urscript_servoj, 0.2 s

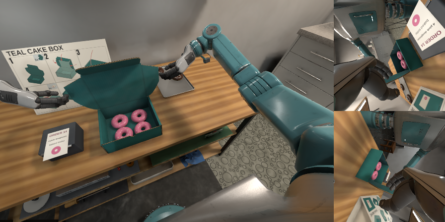R joints 69 32 -31 55 107 -94 -147, 617 -207 199, 56 63 -54, -76 64 -4, 40, tips 15 19 124, 21 75 125, 4 74 126. L joints 68 28 -24 54 100 -98 -146, 619 206 198, 55 -63 -55, 77 64 4, 40, tips 15 -19 124, 21 -74 126, 4 -74 125. Torso joints 267. Base. Camera 155 -28 536, 59 -24 -77, -37 -93 0
servoj([1.2022, 0.5544, -0.5434, 0.9637, 1.8662, -1.6446, -2.5579]) # right
rq_move(148) # right
set_thumb([0.015, 0.019, 0.124]) # right
set_index([0.021, 0.075, 0.125]) # right
set_middle([0.004, 0.074, 0.126]) # right
servoj([1.1893, 0.4954, -0.4259, 0.9347, 1.7539, -1.7124, -2.5541]) # left
rq_move(148) # left
set_thumb([0.015, -0.019, 0.124]) # left
set_index([0.021, -0.074, 0.126]) # left
set_middle([0.004, -0.074, 0.125]) # left
set_torso([0.267])
set_base([0.000, 0.000, 0.0000])

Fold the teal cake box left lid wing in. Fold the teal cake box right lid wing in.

servoj([1.1990, 0.5505, -0.5308, 0.9673, 1.8558, -1.6497, -2.5531]) # right
set_index([0.021, 0.074, 0.125]) # right
servoj([1.1890, 0.4966, -0.4250, 0.9389, 1.7549, -1.7126, -2.5510]) # left
rq_move(147) # left
set_thumb([0.015, -0.018, 0.124]) # left
set_index([0.021, -0.075, 0.125]) # left
set_base([0.000, 0.000, 0.0001])
